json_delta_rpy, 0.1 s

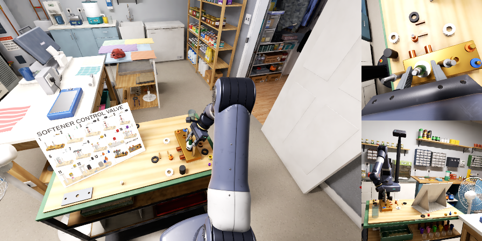R 523 -54 95, -3 47 -88, 100 6 -1, 48. Base. Camera 22 132 759, 71 -19 -68, -25 -97 0

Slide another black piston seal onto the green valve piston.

{"arm": {"position": {"x": 0.4, "y": -4.3, "z": 1.6}, "grip": 0.50}}
